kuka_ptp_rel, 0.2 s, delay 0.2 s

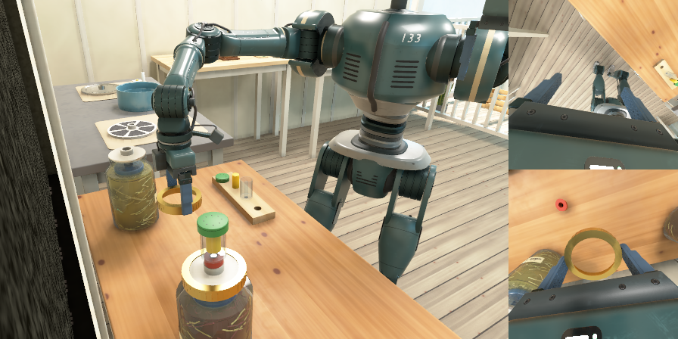R joints 94 36 -108 69 -81 76 -118, 575 -261 154, 1 1 -100, 51 86 2, 93. L joints -12 131 42 114 -44 93 -135, 331 253 437, 0 0 -100, 0 -100 0, 110. Torso joints 439. Base. Camera 1072 226 568, -76 -46 -45, -53 85 2

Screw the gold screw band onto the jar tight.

R: PTP_REL {A1 3.85, A2 3.46, A3 0.50, A4 0.84, A5 0.45, A6 3.80, A7 -6.38}
R: GRIP(81.7)
